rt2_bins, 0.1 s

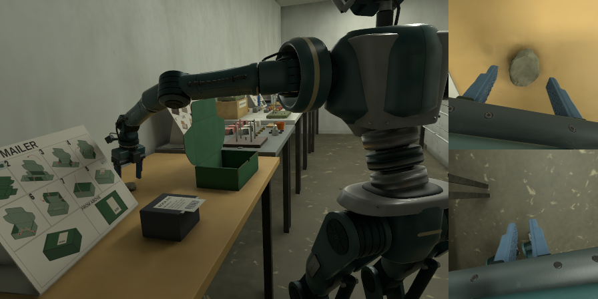R 420 -240 135, 20 -5 -98, -22 -98 0, 20. L 436 695 46, 15 13 -98, 66 -75 0, 76. Base. Camera -678 559 393, 95 -19 -24, -21 -98 -6

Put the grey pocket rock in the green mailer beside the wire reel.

0 128 128 128 128 128 128 209 130 130 120 128 128 128 169 128 128 128
